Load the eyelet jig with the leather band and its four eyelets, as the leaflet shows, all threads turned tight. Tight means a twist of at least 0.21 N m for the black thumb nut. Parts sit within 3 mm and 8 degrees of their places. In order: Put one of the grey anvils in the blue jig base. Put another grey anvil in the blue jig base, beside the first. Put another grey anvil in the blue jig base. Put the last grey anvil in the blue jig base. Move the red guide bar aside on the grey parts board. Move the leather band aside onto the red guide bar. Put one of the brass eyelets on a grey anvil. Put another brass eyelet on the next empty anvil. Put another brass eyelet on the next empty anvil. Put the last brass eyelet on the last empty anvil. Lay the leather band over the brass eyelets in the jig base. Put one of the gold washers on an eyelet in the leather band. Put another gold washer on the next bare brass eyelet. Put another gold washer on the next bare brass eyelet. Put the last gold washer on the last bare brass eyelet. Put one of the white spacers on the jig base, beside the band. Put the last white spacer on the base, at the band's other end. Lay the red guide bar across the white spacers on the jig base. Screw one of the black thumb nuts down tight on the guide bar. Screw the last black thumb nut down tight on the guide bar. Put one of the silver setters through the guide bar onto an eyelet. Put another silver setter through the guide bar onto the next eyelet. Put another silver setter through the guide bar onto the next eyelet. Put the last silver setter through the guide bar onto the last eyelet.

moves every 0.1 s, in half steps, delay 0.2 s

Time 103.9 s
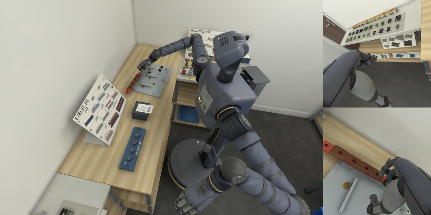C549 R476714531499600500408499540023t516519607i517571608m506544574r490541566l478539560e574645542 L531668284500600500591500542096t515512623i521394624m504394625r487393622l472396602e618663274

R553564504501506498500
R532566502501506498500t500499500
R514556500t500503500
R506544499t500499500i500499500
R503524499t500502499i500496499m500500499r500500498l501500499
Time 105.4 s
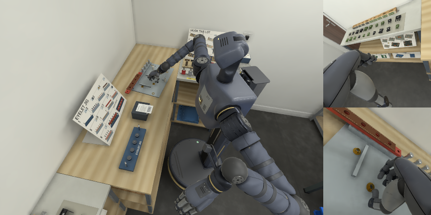C549 R489743532500600500411500545014t517527607i518568607m506543575r490541566l479539560e574647542 L531668284500600500591500542096t515512623i521394624m504394625r487393622l472396602e618663274

R502514501
hold
R501500498
hold
hold
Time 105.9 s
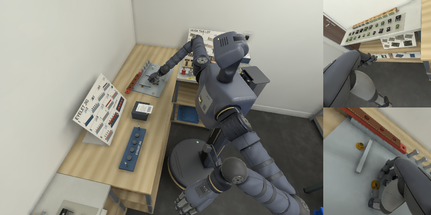C549 R489745532500600500411500545014t517527607i518568607m506543575r490541566l479539560e571648542 L531668284500600500591500542096t515512623i521394624m504394625r487393622l472396602e618663274

hold
Rt500505500i500495501
hold
Ri500495500
Rt500502500i501494500
Ri501494500
Rt500501500i501495500
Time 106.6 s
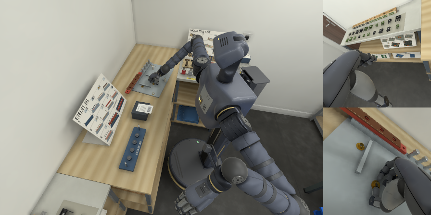C549 R489745532500600500411500545007t517531607i518563608m506543574r490541566l479539560e571648542 L531668284500600500591500542096t515512623i521394624m504394625r487393622l472396602e618663274

Rt500503500i500494500
Rt500500499i500498499m500500499l500500499
Rt501502498i501497497m500500497r500500497l500500498
Rt501503498i501497497l501500497
Rt501505498i501496498m500500497r500500497
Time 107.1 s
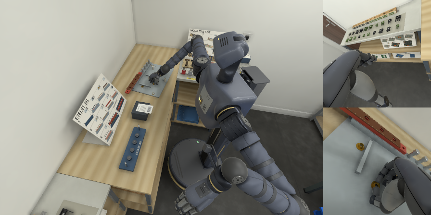C549 R489745532500600500411500545004t517532607i518557609m506543574r490540566l478539559e571648542 L531668284500600500591500542096t515512623i521394624m504394625r487393622l472396602e618663274

Rm500500497r500500497l501501497
Rt500503499m500500497r500500497
Rt499501499i500496499m500500497r500500497l500500498
Rr500501498l500500499
R500500500
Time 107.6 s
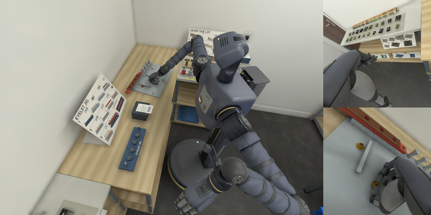C549 R489745532500600500411500545003t518533607i519558608m506544569r490540561l479540555e572648542 L531668284500600500591500542096t515512623i521394624m504394625r487393622l472396602e618663274

R500496500r500501500
R500492500
R500488500
R500478500e517498500
R498466499e524498497
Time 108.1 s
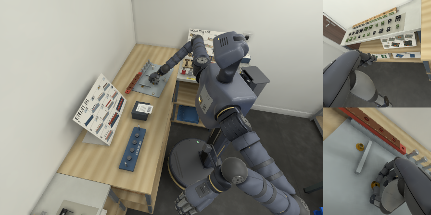C549 R489744531500600500411500545003t517533606i518557609m506544568r490541560l479540554e572647542 L531668284500600500591500542096t515512623i521394624m504394625r487393622l472396602e618663274

R498454492
R497444483
R495440468498498499500
R489438444498496499500
R485446425500494500500
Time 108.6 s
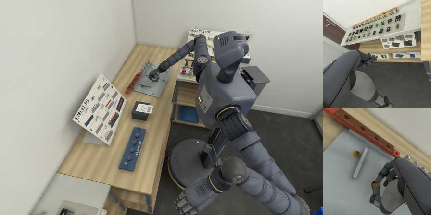C549 R488731528500600500411500545003t517533606i518557609m506544568r490541560l479540554e578646541 L531668284500600500591500542096t515512623i521394624m504394625r487393622l472396602e618663274

R482460408500490500500
R480476400500490500500
R479486395500490500500t500502499i501496497
R478494393500490500500
R480498393500490500500i501495497r500500499l500500499
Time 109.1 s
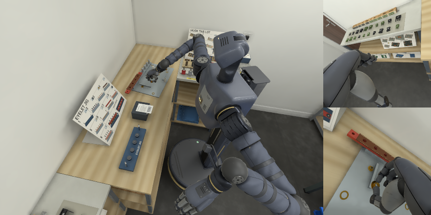C549 R484722506500600500408500539003t517533606i518557609m506544568r490541560l479540554e567647542 L531668284500600500591500542096t515512623i521394624m504394625r487393622l472396602e618663274

R480500393498490499500t500503498m500501499
R480500393498488499500m500501498r500501498l500501498
R479500395500488500500
R479500395500490500500t500502499i501496498e382508457
R480500393500490500500t500501499m500500501r500500501l501500501
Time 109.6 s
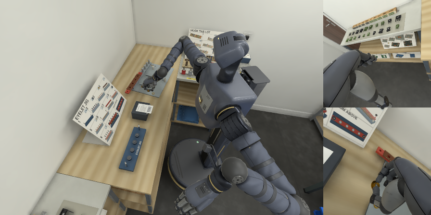C549 R479721478500600500404500529003t517533607i518557608m506544566r490542559l478541553e539651537 L531668284500600500591500542096t515512623i521394624m504394625r487393622l472396602e618663274

R479500395500490500500
R482502394500490500500m500499502
R480500393500490500500r500499501l500499501e402508420
R480500393500490500500
R479498395500490500500
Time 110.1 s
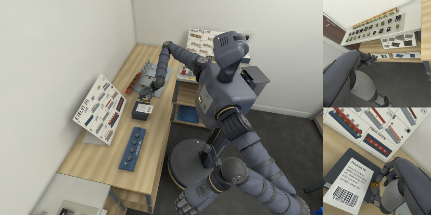C549 R473721446500600500402500519003t517533607i519557608m506544567r490542560l479541554e510653519 L531668284500600500591500542096t515512623i521394624m504394625r487393622l472396602e618663274

R482500394498488499500
R481500396498488499500e443508406
R479500395499490502500e448504402
R479498395499490502500e457506403
R480498393499490502500e464506406
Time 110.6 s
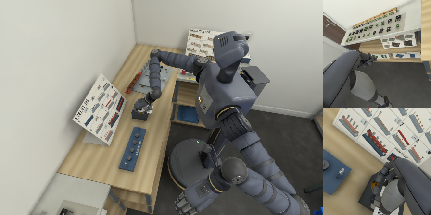C549 R469721420501600500401501511003t517533607i519557608m506544568r490541560l479540554e492656494 L531668284500600500591500542096t515512623i521394624m504394625r487393622l472396602e618663274

R482500394500490500500e472506406
R481498396500490500500e479506406
R481500396499490502500t500502499e485506408
R479502395499488502500e491506410
R479502395499488502500t500503498m500501499r500501499l500501499e497504408
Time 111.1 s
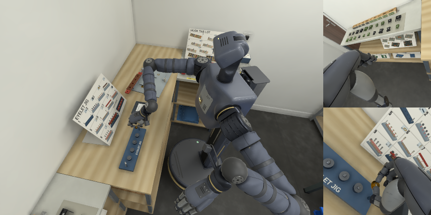C549 R463721392501600501400500501003t517533607i519557608m506544568r490541560l479540554e485657469 L531668284500600500591500542096t515512623i521394624m504394625r487393622l472396602e618663274

R483504397497490501500i501495497m500501498r500501498
R483508404499494502500
R483512414500496500500m500500498l500500499
R486518428499496502500r499500499
R490522447e517530449
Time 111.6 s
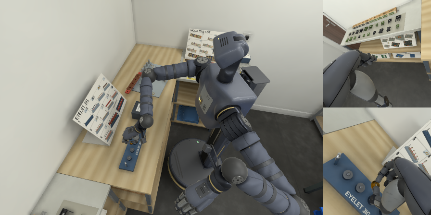C549 R458723364500600501400500493003t517533607i519557608m506544566r490542558l478541553e486660444 L531668284500600500591500542096t515512623i521394624m504394625r487393622l472396602e618663274

R492528466e518542466
R495524482e513534485
Re506520494
R500502500t500502499i500496498
Rt500501499m500500501r500500501l501500501
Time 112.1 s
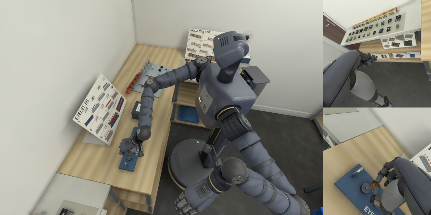C549 R456728353500600500400500492003t517533607i519557608m506544565r489542558l478541553e490668436 L531668284500600500591500542096t515512623i521394624m504394625r487393622l472396602e618663274

Rm500500502r500500502
R499506502l501500502
R497518501503500499500m500500502e508524496
R499528502506500502500e512532489
R500530500506500502500
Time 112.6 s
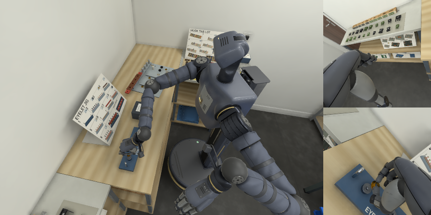C549 R456730353500600501400500492003t517533607i518557608m506544567r490542560l479541554e491670435 L531668284500600500591500542096t515512623i521394624m504394625r487393622l472396602e618663274

R500524500505500503500
R500520500503500502500e508518491
R500512500e506516494
Re503508499
hold
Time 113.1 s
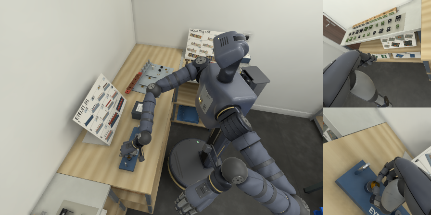C549 R456736353498600505400499492003t517533607i518557608m506544567r490542560l479541555e493675433 L531668284500600500591500542096t515512623i521394624m504394625r487393622l472396602e618663274

hold
R500500500
R501502498
R501504498
R501506498
R500506500
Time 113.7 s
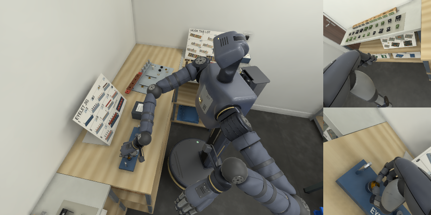C549 R456737353498600505400498492003t517533607i518557608m506544567r490542560l479541555e494676433 L531668284500600500591500542096t515512623i521394624m504394625r487393622l472396602e618663274

R502506501
R502506501
R500506500
hold
hold
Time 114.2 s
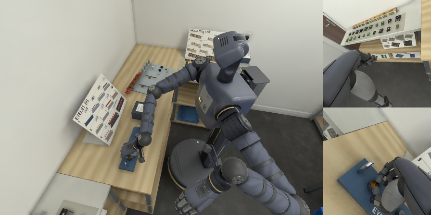C549 R456739353498600504400498492003t518533607i518557608m506544567r490542560l479541555e494676433 L531668284500600500591500542096t515512623i521394624m504394625r487393622l472396602e618663274

hold
Ri500498499
Rt501500500i500499500
Rt500498500i500502500
Rt500496501i500503500
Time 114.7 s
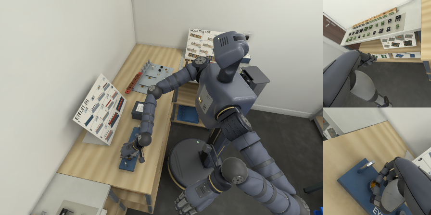C549 R456739353498600504400498492003t518533607i518558609m506544567r490542560l479541555e494677433 L531668284500600500591500542096t515512623i521394624m504394625r487393622l472396602e618663274

Rt500495501i500504500
Rt500493500i499509499m500500502r500499501l500499501
Rt500497499m500499504r500498503l500500502
Rt499499499m500499505r500499504l500500502
Rm500500504r500499504l500500502
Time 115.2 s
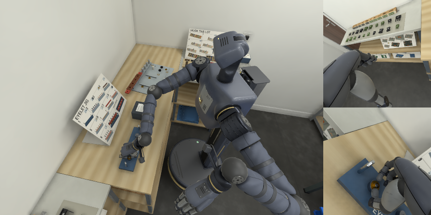C549 R456739353498600505400498492014t518526607i518566608m506544569r490541561l478540555e494677433 L531668284500600500591500542096t515512623i521394624m504394625r487393622l472396602e618663274

Rm500500503l500500502
Rr500500502
hold
Rl501499501
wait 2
R500496500l500500501
R500484500
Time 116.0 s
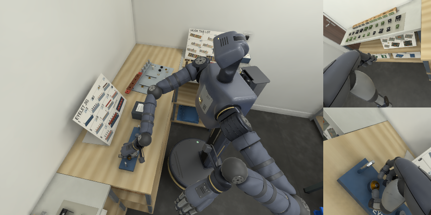C549 R456739353498600505400498492014t517526607i517568608m506543574r490540566l479539559e494677433 L531668284500600500591500542096t515512623i521394624m504394625r487393622l472396602e618663274

R499466502
R501452510
R503444524
R506446545
R509454573501502498500e474476574
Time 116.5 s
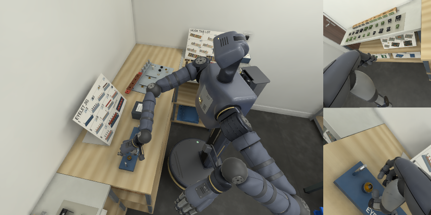C549 R456729355498600504400498492014t517526607i517568608m506543574r490540566l478540560e491673436 L531668284500600500591500542096t515512623i521394624m504394625r487393622l472396602e618663274

R510468596501504498500e477482591
R512480607500506500500e485490601
R512490612498508499500e495498605
R513496613501508498500e503502603
R513500613501508498500e510498603
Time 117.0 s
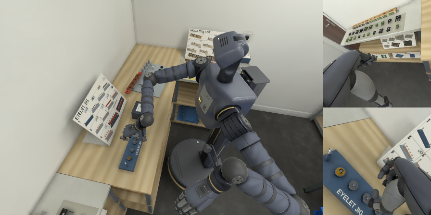C549 R459721380498600504400498496014t517526607i517568608m506543574r490540566l478540560e487669461 L531668284500600500591500542096t515512623i521394624m504394625r487393622l472396602e618663274

R513502613500508500500e516496605
R513502613498510499500e523494605
R513502613499510497500e531494601
R512500612501508498500e538490601
R513502610500508500500e546486601
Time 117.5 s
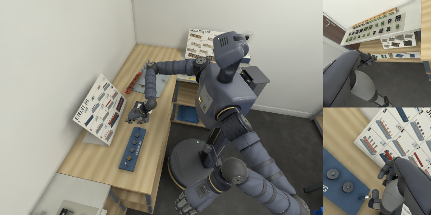C549 R462721410498600503400498504014t517526607i517568608m506543574r490540566l478540560e492668489 L531668284500600500591500542096t515512623i521394624m504394625r487393622l472396602e618663274

R515500611500508500500
R513500613501508498500
R512500612501508498500
R513500610498508499500
R513500610498508499500e583470580
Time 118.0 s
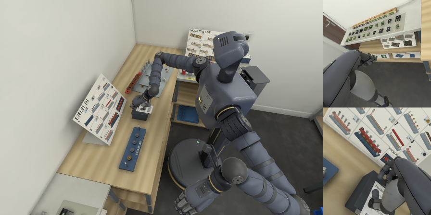C549 R466721440499600503401499511014t517526607i517568608m506543574r490540566l478540560e507664515 L531668284500600500591500542096t515512623i521394624m504394625r487393622l472396602e618663274

R515500611500510500500e586464572
R515500611500510500500
R513500610500508500500
R512500612498508499500
R512500612498508499500
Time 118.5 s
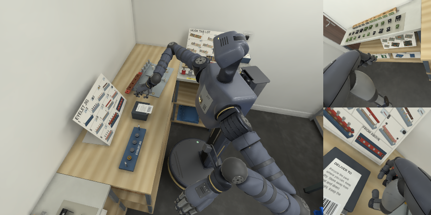C549 R469721470499600502402499519014t517526607i517568608m506543574r490540566l478540560e532656534 L531668284500600500591500542096t515512623i521394624m504394625r487393622l472396602e618663274

R512500612500508500500
R513500610500508500500
R513498610499508502500
R513498613499510502500
R513500613500510500500e569478505
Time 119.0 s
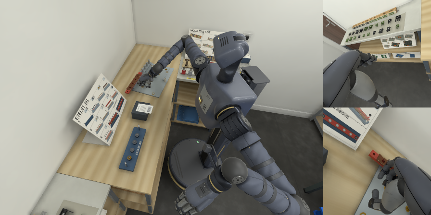C549 R473721502499600501404499527014t517526607i517568608m506543574r490540566l478540560e556646542 L531668284500600500591500542096t515512623i521394624m504394625r487393622l472396602e618663274

R513500610498508499500
R513500610498508499500
R513504613500508500500
R512510607500508500500
R511516602500506500500
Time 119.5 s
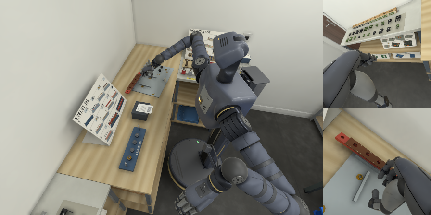C549 R476722529500600500406500534014t517526607i517568608m506543574r490540566l478540560e570640542 L531668284500600500591500542096t515512623i521394624m504394625r487393622l472396602e618663274

R510524589500504500500e507500500
R509534573500504500500
R505538549
R504540527
R501530513
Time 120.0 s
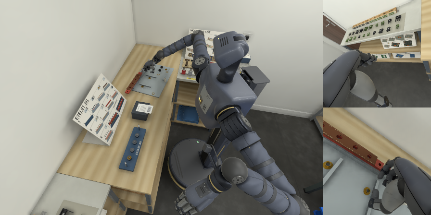C549 R479729551500600500407500538014t517526607i517568608m506543574r490540566l478540560e570639542 L531668285500600500591500542096t515512623i521394624m504394625r487393622l472396602e618663274

R499514504
hold
hold
R501518498
R501536498
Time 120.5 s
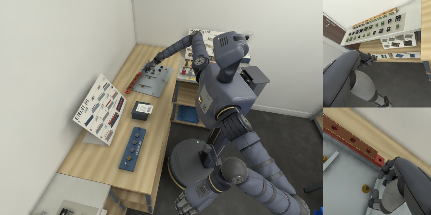C549 R479733553500600500407500538014t517526607i517568608m506543574r490540566l478540560e568640542 L531668284500600500591500542096t515512623i521394624m504394625r487393622l472396602e618663274

R498546499
R500546500
R500538500
R500526500
R501514498
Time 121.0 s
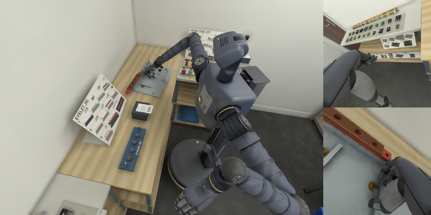C549 R479744552500600500407500538014t517526607i517568608m506543574r490540566l478540560e563644542 L531668284500600500591500542096t515512623i521394624m504394625r487393622l472396602e618663274

hold
hold
hold
R499498502t501505500i501495500
R498498503
Ri500495500
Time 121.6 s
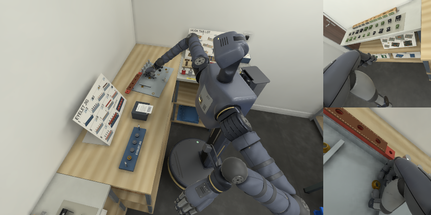C549 R479745552500600500407500538013t517527607i517567608m506543574r490540566l478540560e562645542 L531668284500600500591500542096t515512623i521394624m504394625r487393622l472396602e618663274

Ri500495500
Rt500501500i500495500
Rt500501500i501495500
Rt500503500i501495500
Rt500504500i501495500
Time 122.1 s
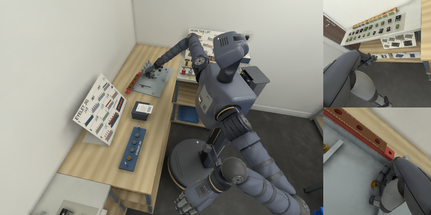C549 R478745553500600500407500538004t518532607i518559608m507543574r490540566l478540560e562645542 L531668284500600500591500542096t515512623i521394624m504394625r487393622l472396602e618663274

Rt500500499i500499499
Rt500502498i500497498m500500498r500500498l501500498
Rt500503497i500497497m500500497r500500497
Rt501504498i501496498m500500497l501500497
Rm500500497r500500497
R500498500t500503499m500500497r500500497l500500498
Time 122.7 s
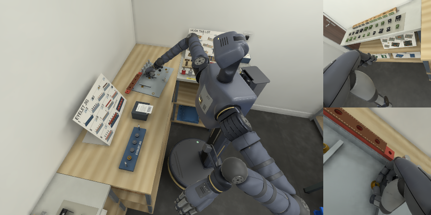C549 R479745553500600500407500538002t518533606i518558608m507543571r490540564l479540558e562645542 L531668284500600500591500542096t515512623i521394624m504394625r487393622l472396602e618663274

R500494500m500500497l500500498
R500490500m500500497r500500497l500500498
R500484500
R501472498m500500497r500501498l501501498
R501460496
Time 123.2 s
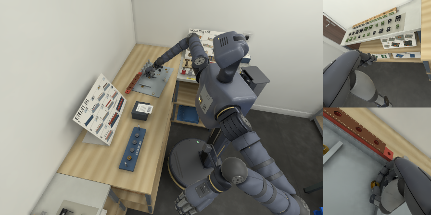C549 R479742553500600500407500538002t518533606i519558608m507543567r490540559l479540554e563644542 L531668284500600500591500542096t515512623i521394624m504394625r487393622l472396602e618663274

R499446487
R496438473500498500500m500501499r500501499l500501499
R495436451500496500500
R492442430500494500500
R488454410500494500500e512508501
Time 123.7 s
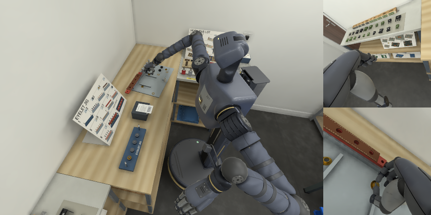C549 R478727545500600500407500536003t518533607i519558608m507544564r490541558l479541553e570639542 L531668284500600500591500542096t515512623i521394624m504394625r487393622l472396602e618663274

R489468398500492500500
R487484390498492499500
R487494390498492499500
R485498389500490500500
R487500390500490500500
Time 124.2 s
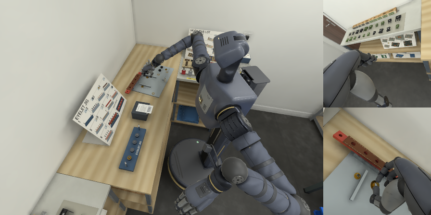C549 R475721517500600500404500529003t518533607i519558608m507544564r490541558l479541552e567642542 L531668284500600500591500542096t515512623i521394624m504394625r487393622l472396602e618663274

R490502390498492499500
R490500390498492499500
R487500390500490500500
R487500390500490500500
R487500390500492500500
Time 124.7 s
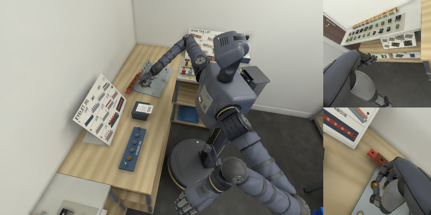C549 R472721490500600500402500522003t518533607i519558608m507544564r490541558l479541552e550648541 L531668284500600500591500542096t515512623i521394624m504394625r487393622l472396602e618663274

R488500388500492500500
R488500388500490500500e404532457
R487500390500490500500
R487500390500492500500
R489502391500492500500
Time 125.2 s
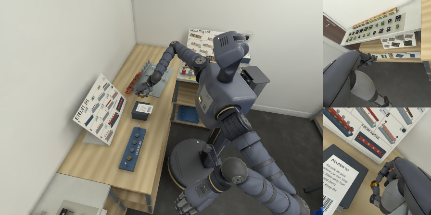C549 R468721457500600500401500513003t518533607i519558608m507544564r490541558l479541552e525657531 L531668284500600500591500542096t515512623i521394624m504394625r487393622l472396602e618663274

R489500391500492500500
R488500388500492500500e417522415
R488500388500490500500e423514410
R487498390500490500500
R489500391500492500500
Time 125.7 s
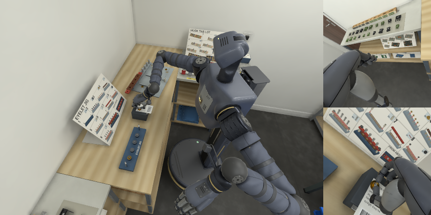C549 R465721428500600500400500505003t518533607i519558608m507544564r490541558l479541552e503665509 L531668284500600500591500542096t515512623i521394624m504394625r487393622l472396602e618663274

R489500391499492502500
R489500391499492502500e458510402
R487500390498490499500e465506402
R488500388500490500500e472506399
R489502391499492502500e479504399
